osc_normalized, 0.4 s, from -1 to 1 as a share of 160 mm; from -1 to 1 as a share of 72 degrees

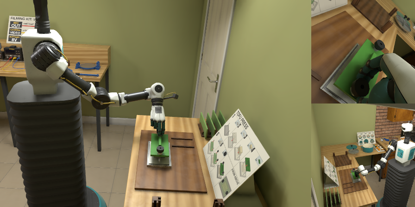R 550 -270 109, 1 -1 -100, -16 -99 1, 26, tips 7 26 123, 25 67 125, 7 67 126, -10 43 56, -22 42 51. Base. Camera 174 -1401 816, 26 87 -42, 96 -26 6

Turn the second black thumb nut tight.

[0.001, 0.003, 0.002, 0.005, 0.000, -0.005, 0.09, 0.000, -0.089, 0.007, 0.004, 0.087, 0.004, -0.001, 0.071, 0.007, 0.001, -0.008, 0.014, 0.004, -0.013, 0.018, 0.000, 0.000, 0.000]
